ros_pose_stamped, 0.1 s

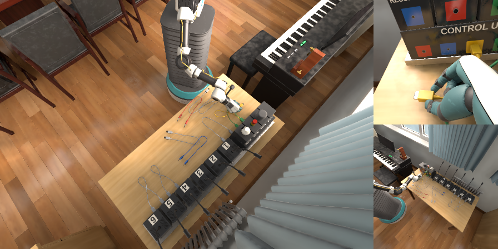R 527 -544 29, 49 51 -71, 72 -69 0, 5, tips 15 33 125, 16 63 126, 6 43 74, -10 40 66, -21 39 60. Base. Camera 325 -1207 1199, -10 33 -94, 96 29 0
pose: {position: {x: 0.5266, y: -0.5442, z: 0.0291}, orientation: {x: -0.851, y: -0.361, z: -0.351, w: 0.150}}
gripper: {position: 0.0046}
thumb: {thumb_x: 0.0153, thumb_y: 0.0334, thumb_z: 0.1251}
index: {index_x: 0.0157, index_y: 0.0627, index_z: 0.1262}
middle: {middle_x: 0.0057, middle_y: 0.0432, middle_z: 0.0741}
ring: {ring_x: -0.0100, ring_y: 0.0403, ring_z: 0.0659}
little: {little_x: -0.0215, little_y: 0.0389, little_z: 0.0597}
base: {forward: 0.0000, left: 0.0000, turn_left: 0.000}

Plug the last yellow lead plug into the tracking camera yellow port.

pose: {position: {x: 0.5289, y: -0.5273, z: 0.0670}, orientation: {x: -0.867, y: -0.319, z: -0.358, w: 0.134}}
gripper: {position: 0.0000}
thumb: {thumb_x: 0.0173, thumb_y: 0.0564, thumb_z: 0.1161}
index: {index_x: 0.0197, index_y: 0.0397, index_z: 0.1172}
middle: {middle_x: 0.0067, middle_y: 0.0432, middle_z: 0.0711}
ring: {ring_x: -0.0100, ring_y: 0.0402, ring_z: 0.0630}
little: {little_x: -0.0204, little_y: 0.0389, little_z: 0.0567}
base: {forward: 0.0001, left: -0.0001, turn_left: 0.000}
